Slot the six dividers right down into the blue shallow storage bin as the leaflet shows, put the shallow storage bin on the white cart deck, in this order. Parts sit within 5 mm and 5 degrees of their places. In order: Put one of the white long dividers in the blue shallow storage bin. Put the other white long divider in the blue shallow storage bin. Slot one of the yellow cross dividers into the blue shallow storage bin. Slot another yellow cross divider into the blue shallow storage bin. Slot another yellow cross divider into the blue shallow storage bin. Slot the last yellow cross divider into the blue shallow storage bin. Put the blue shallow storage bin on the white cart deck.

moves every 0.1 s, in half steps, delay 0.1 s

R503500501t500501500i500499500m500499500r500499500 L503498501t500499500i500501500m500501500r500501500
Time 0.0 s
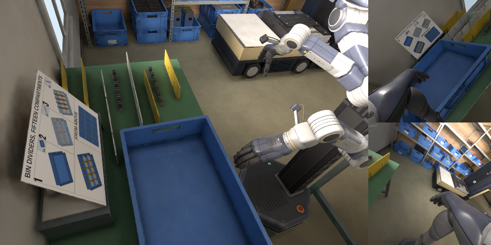C549 R603642467497600500502500600096t515488623i521606624m504606625r487607622l472604602e668610397 L573654350498600502600502502096t515512623i521394624m504394625r487393622l472396602e664645358

R491502499502496504500t500509501i500491501m500491500r500491500l500493504 L506498498501498502500t500491501i500509501m500509500r500509500l500507504
R472506496506492510500t500512501i500487501m500488500r500488500l500491505 L510496494502498504500t500488501i500513501m500512500r500512500l500509505
R454512493510488518500t500515501i500487501m500488500r500488500l501491504 L513496490502496504500t500485501i500513501m500512500r500512500l501509504
R437516490512482523500t500513500i500488500m500488500r500488500l501490504 L516494487504494505500t500487500i500512500m500512500r500512500l501510504
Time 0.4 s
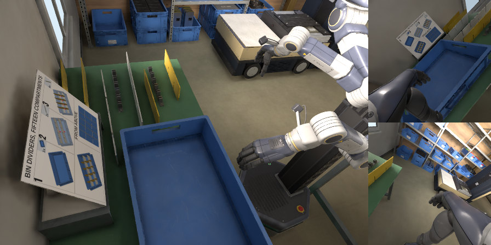C549 R599643466491600503497497600082t515498624i521594625m504596625r487596622l472597606e669612398 L574653349496600503600503503082t515502624i521406625m504404625r487404622l472403606e665645358

R427518487515478526500t500512500i500489500m500488500r500488500l500492502 L519494483505494507500t500488500i500511500m500512500r500512500l500508502
R422518485516476528500t500513500i500490500m500488500r500488500l500487501 L522494480505494507500t500487500i500510500m500512500r500512500l500513501
R420518486515474531500t500512500i500489500m500488500r500488500l500488500 L526494478505492507500t500488500i500511500m500512500r500512500l500512500
R420516486515474531500t500510500i500488500m500488500r500488500l500489500e506558545 L527492478506490508500t500490500i500512500m500512500r500512500l500511500
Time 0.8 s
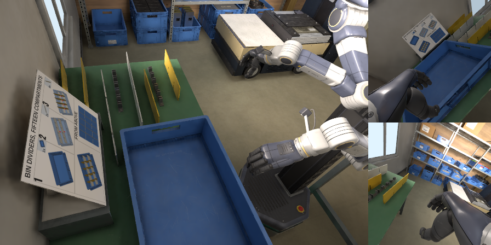C549 R581647463471595511483483597051t515515625i521580626m504581625r488581622l473582609e673621404 L578652345491599506599508508051t515485625i521420626m504419625r488419622l473418609e669647358

R421514483513476531500t500509500i500489500m500488500r500488500l500489500e503558549 L529490475506490510500t500491500i500512500m500512500r500512500l500511500
R423512482511476532500t500507500i500494500m500495500r500495500l500495500 L530490474506490510500t500493500i500506500m500505500r500505500l500505500
R425512482511474532500t500503500i500496500m500496500r500496500l500496500 L531492472506490510500t500497500i500503500m500504500r500504500l500504500
R425508482511474532500m500499500 L531492472506490510500i500502500m500501500
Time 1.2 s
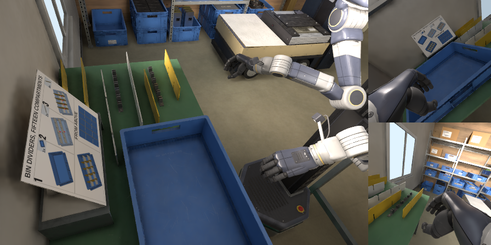C549 R562650459448584512470468590028t515525625i521568626m504569625r488569622l472571609e673633414 L584650339483598510597515517028t515475625i521432626m504431625r488431622l472429609e675650359

R427506481509474533500t500505499i500496499m500497499 L531490472506490510500t500495499i500504499m500503499
R429504482508474534500t500502500i500500499m500499500 L532490473506490510500t500498500i500500499m500501500
R431502481508474534500i500501500 L531492472506490508500i500499500
R435498480507474532500t500499500 L531492472506490508500t500501500
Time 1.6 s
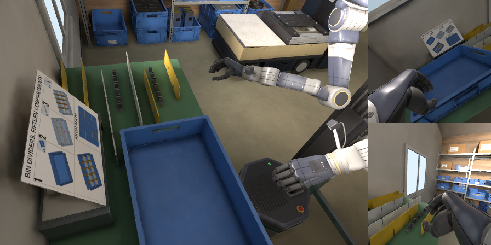C549 R545651454427568506463454581023t515528624i521566625m504567625r488567622l472570609e671643425 L591649332474596513594522525023t515472624i521434625m504433625r488433622l472430609e682652360

R438496476507472532500 L531492472508490510500
R440494475507470532500 L532492473508490510500
R446492475505468528500 L531492472506488510500
R452490474504466524500 L530490472506490510500
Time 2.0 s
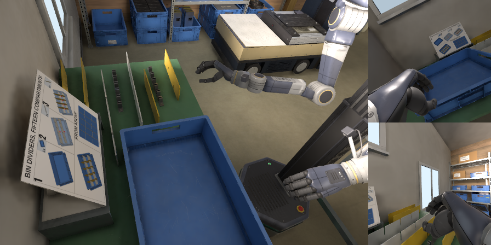C549 R531650448414550491459441569025t515527624i521567625m504567625r488567622l472570609e664650437 L597647326466593516590527534025t515473624i521433625m504433625r488433622l472430609e687654361

R462488472504464520500 L531490472506490510500
R475486471506462515500 L532492473506490510500
R491490478505462507500 L530494474506490510500
R506494484504468498500 L526494478506492508500
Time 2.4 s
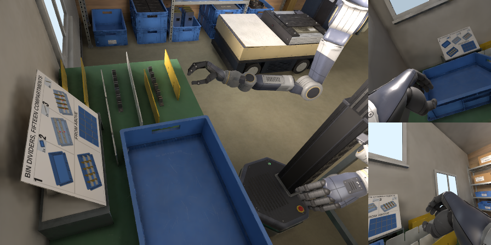C549 R523647441414540469449433554025t515527624i521567625m504567625r488567622l472570609e657653449 L603645320458589518585532542025t515473624i521433625m504433625r488433622l472430609e691654363

R514492487502472495500 L524492479505492507500
R522494486503470492500 L526492478506492508500
R533502491505466485500 L530494474506490508500
R544508492505464481500e511504526 L532492473506490510500
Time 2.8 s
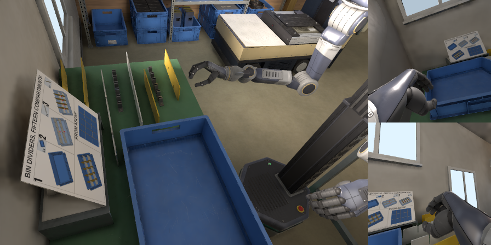C549 R527648437426546451434436539025t515527624i521567625m504567625r488567622l472570609e657655459 L608644314451585519580535549025t515473624i521433625m504433625r488433622l472430609e694655365

R552510494505464481500 L531492472506490510500
R554518499506466478500 L531492472506490510500
R558522499505464476500 L531492472506490510500
R562528502503466477500 L530492472506490510500
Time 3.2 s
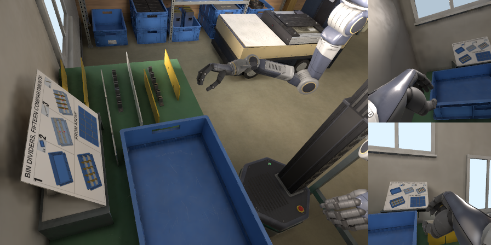C549 R539652435450559436417447516025t515527624i521567625m504567625r488567622l472570609e661656463 L615642308443580519573538557025t515473624i521433625m504433625r488433622l472430609e696655366

R564532503503466477500 L530492474508490510500
R565540505505466476500 L529494477508490510500
R568544508503466477500 L526494478506490508500
R570548507503466475500 L522494480503492507500
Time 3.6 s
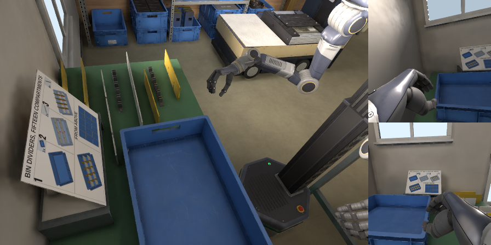C549 R554660436479567429408463492025t515527624i521567625m504567625r488567622l472570609e662656464 L620640302436575518565540565025t515473624i521433625m504433625r488433622l472430609e697655367

R573550508503464475500 L521494483503494507500
R568550508501466478500 L518496486504494505500
R561546507500472478500 L516496487504496505500
R550536505499478483500 L513496490502496504500
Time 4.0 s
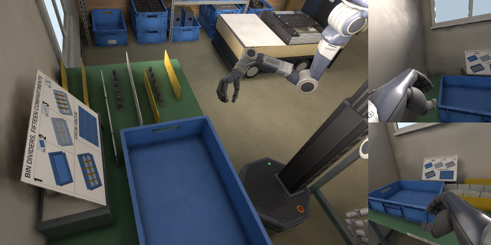C549 R570671437509569428407479469025t515527624i521567625m504567625r488567622l472570609e662656464 L624639299432571517560541569025t515473624i521433625m504433625r488433622l472430609e698656368

R537526506499482487500 L510496492502496504500
R521516504 L507498495
R507506501499496498500
hold
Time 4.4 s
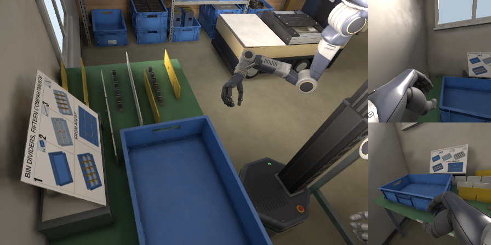C549 R577676438521568429410486459025t515527624i521567625m504567625r488567622l472570609e661656463 L626639297430569516558541570025t515473624i521433625m504433625r488433622l472430609e698656368

L503498501
hold
R503498501 B502498500
B507495499
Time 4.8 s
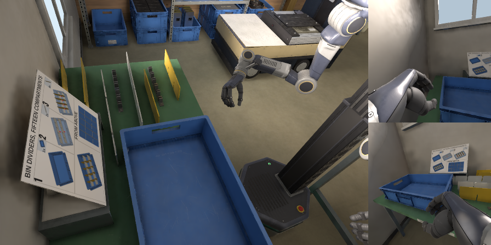C549 R577676438522567429410486459025t515527624i521567625m504567625r488567622l472570609e661656463 L626639297430569516558541570025t515473624i521433625m504433625r488433622l472430609e698656368

B513490499
L495500504 B520485498
B526480498
B531476497
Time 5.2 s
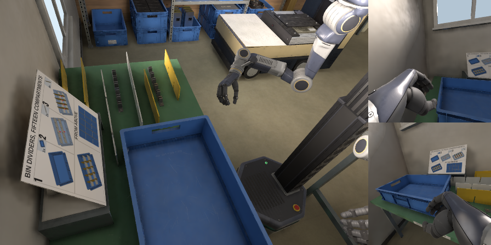C549 R570676441521568429410486459025t515527624i521567625m504567625r488567622l472570609e655656465 L618639299430569517558542570025t515473624i521433625m504433625r488433622l472430609e691656369

R497502503 B536472497
B541468497
B544465496
B548463496
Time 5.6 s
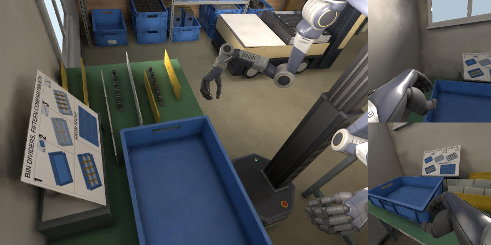C549 R549676448521568429409486460025t515527624i521567625m504567625r488567622l472570609e636656471 L596639306430569517559542570025t515473624i521433625m504433625r488433622l472430609e672656375

B551460496
B553458496
B554458495
B555458495
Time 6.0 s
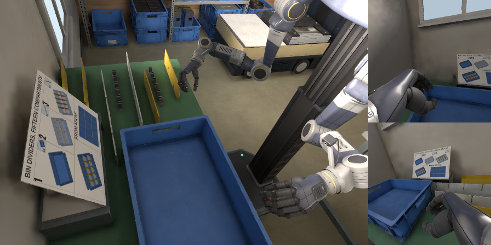C549 R522676458520567429409486461025t515527624i521567625m504567625r488567622l472570609e610656480 L566639316430569518560541569025t515473624i521433625m504433625r488433622l472430609e644656384

B555457495
B554457495
B553459495
B551461496
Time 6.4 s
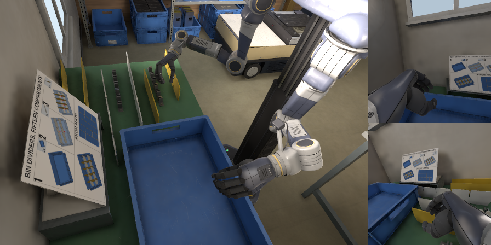C549 R493676470519567429408486463025t515527624i521567625m504567625r488567622l472570609e581656491 L535639327431569519561541568025t515473624i521433625m504433625r488433622l472430609e614656394

B548463496
B544466496
B539469497
B535472497
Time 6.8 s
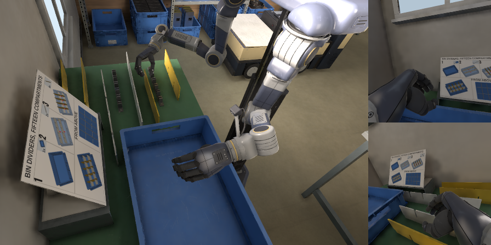C549 R468677480518567428408486464025t515527624i521567625m504567625r488567622l472570609e556656500 L508639336431570520561541567025t515473624i521433625m504433625r488433622l472430609e588656402

B530476497
B525481498
B519486499
B512491499
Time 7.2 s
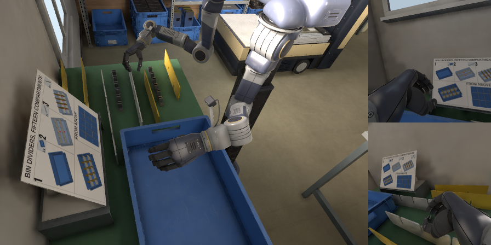C549 R453677487518567428408486464025t515527624i521567625m504567625r488567622l472570609e540656506 L493639343431570521562542567025t515473624i521433625m504433625r488433622l472430609e571656408

B506495499
hold
hold
hold
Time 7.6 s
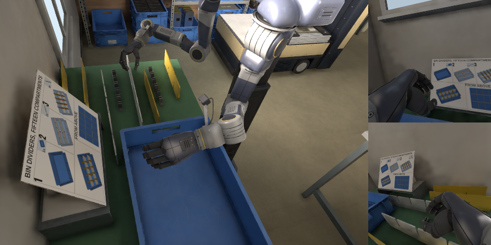C549 R451676488517567428408486464025t515527624i521567625m504567625r488567622l472570609e536656508 L490638344431569521562542567025t515473624i521433625m504433625r488433622l472430609e567656410

hold
hold
hold
hold
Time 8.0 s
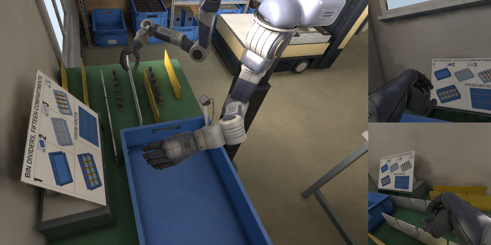C549 R451676487517567428408486464025t515527624i521567625m504567625r488567622l472570609e536656507 L490639343431569521562541567025t515473624i521433625m504433625r488433622l472430609e567656410

hold
R506522500
R508548499500502500500
R508566499
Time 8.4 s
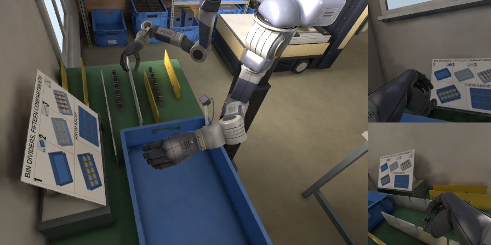C549 R451680487517567428407486465025t515527624i521567625m504567625r488567622l472570609e536656507 L490639343431569521562542567025t515473624i521433625m504433625r488433622l472430609e567656410

R506572500
R504564500
R503552501
R503542501
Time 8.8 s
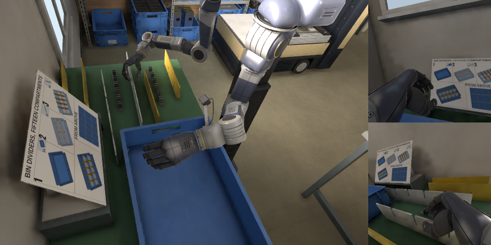C549 R452695487517567428407486465025t515527624i521567625m504567625r488567622l472570609e538656508 L490639343431569521562541567025t515473624i521433625m504433625r488433622l472430609e567656410

R503534501
R503518501
hold
R500500500
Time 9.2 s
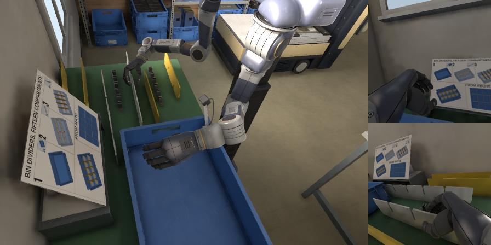C549 R452701487517567428407486465025t515527624i521567625m504567625r488567622l472570609e536656507 L490639343431569521562541567025t515473624i521433625m504433625r488433622l472430609e567656410

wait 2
R503498501
hold
Rt500504500i500495500m500495500r500495500l500495500
hold
Rt500504500i500494500m500495500r500494500l500495500
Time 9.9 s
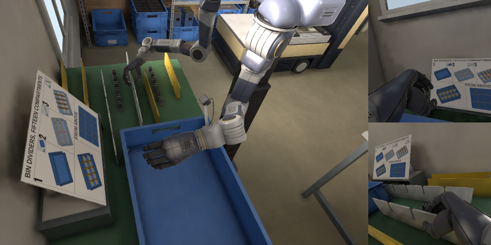C549 R452701487517567428407486465020t515529624i521564626m504564626r488564622l472567609e536656507 L490639343431569521562541567025t515473624i521433625m504433625r488433622l472430609e567656410

Rt500503500i500494500m500495500r500494500l500495500
Rt500503500i500494500m500495500r500494500l500495500
Rt500503501i500494500m500494500r500494500l500495500
Rt500504501i500494500m500494500r500494500l500494500
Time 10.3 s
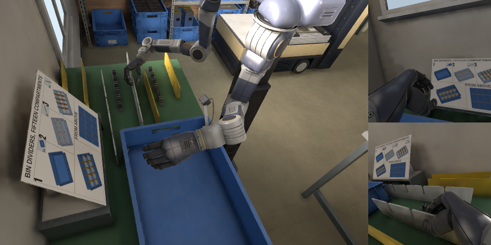C549 R452701487517567428407486465009t515533624i521557626m504558626r487557622l472561609e536656507 L490639343431569521562541567025t515473624i521433625m504433625r488433622l472430609e567656410

Rt500505500i500494500m500494500r500495500l500495500
Rt500507499m500495499l500495500
Rt500505498i500496498m500499499r500495500l500493500
Rt501510496i499494497m500499498
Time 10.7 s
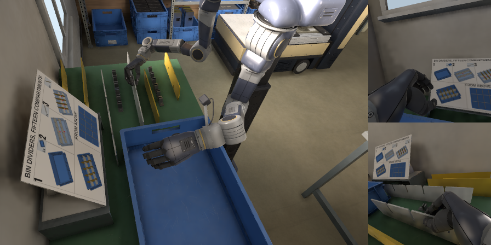C549 R452701487517567428407486465002t515536625i521553626m504552626r487551622l472554609e536656507 L490639343431569521562541567025t515473624i521433625m504433625r488433622l472430609e567656410

Rt501516494i499491496m500498498
Rr501497498
Rr501496498
hold
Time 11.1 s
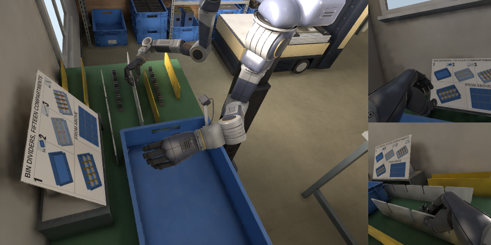C549 R452701487517567428407486465000t515537624i521553626m504552624r487549622l472549609e536656507 L490639343431569521562541567025t515473624i521433625m504433625r488433622l472430609e567656410

Rr500497499
Ri499490496
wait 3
R503496501
hold
hold
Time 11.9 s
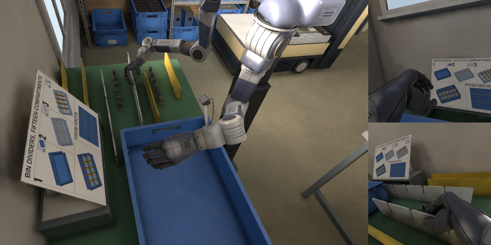C549 R452701487517567428407486465000t515537624i521553626m504552624r487549622l472549609e537656507 L490639343431569521562541567025t515473624i521433625m504433625r488433622l472430609e567656410

R501498502
R501496502
R501478502
R503456501m500499500r501496498
R503434501
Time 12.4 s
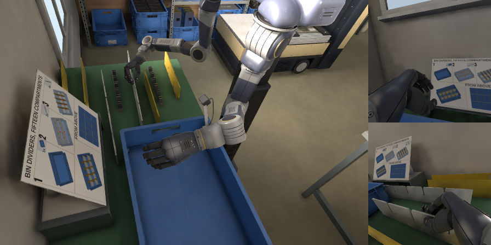C549 R452697487517567428407486465000t515537624i521553626m504552624r487549622l472549609e537656508 L490639343431569521562541567025t515473624i521433625m504433625r488433622l472430609e567656410

R503420501
R502412499500500500500
R502410499
R502410499
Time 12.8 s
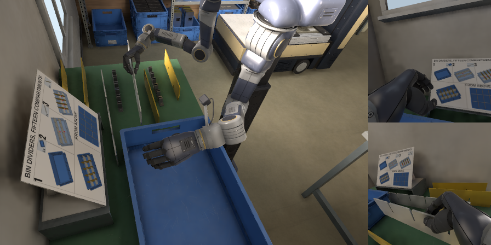C549 R452680487516568428407486466000t515537624i521553626m504552625r487548622l472549609e539656508 L490639343431569521562542567025t515473624i521433625m504433625r488433622l472430609e567656410

R501410502
R501416502
R501424502
R503440501
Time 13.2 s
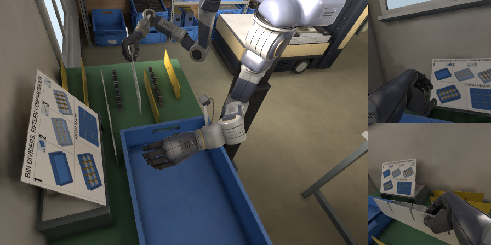C549 R452661487516568428407486466000t515537624i521553626m504552625r487548622l472549609e536656507 L490639343431569521562541567025t515473624i521433625m504433625r488433622l472430609e567656410

R503456501
R503478501
hold
hold
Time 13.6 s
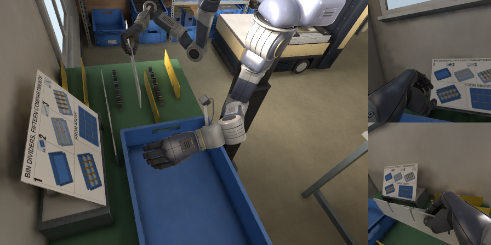C549 R452654487517568428407486466000t515537624i521553626m504552625r487548622l472549609e532655507 L490639343431569521562541567025t515473624i521433625m504433625r488433622l472430609e567656410

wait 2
B500500503
B500500510
B500500522
B500500533
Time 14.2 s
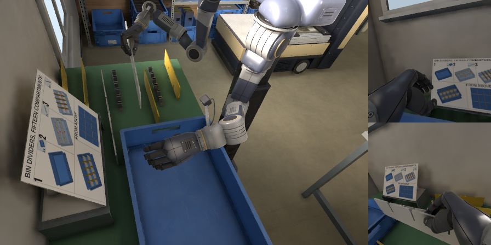C549 R452654486518568428408486464000t515537624i521553626m504552625r487548622l472549609e531655507 L492639342431569520561541567025t515473624i521433625m504433625r488433622l472430609e567656410

Rt500514495 B500501544
B500501553
B500501561
B500501567
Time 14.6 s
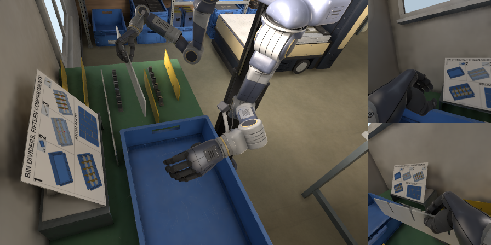C549 R451654470527568431413486453000t515537624i521553626m504552625r487548622l472549609e527655501 L508639333429569511552541575025t515473624i521433625m504433625r488433622l472430609e575656409

B500501572
B500501575
B500501576
B501501576
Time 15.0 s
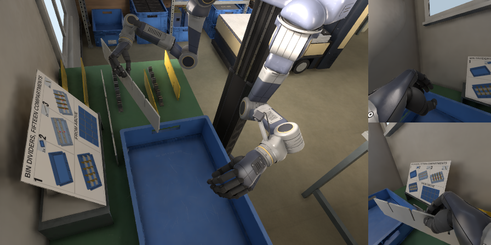C549 R453654442541568439425486435000t515537624i521553626m504552625r487548622l472549609e520655489 L539639321428569495535541584025t515473624i521433625m504433625r488433622l472430609e587656410

Rm501500500r501496498 B501501574
B500501570
R501498502 B500500564
B500500557
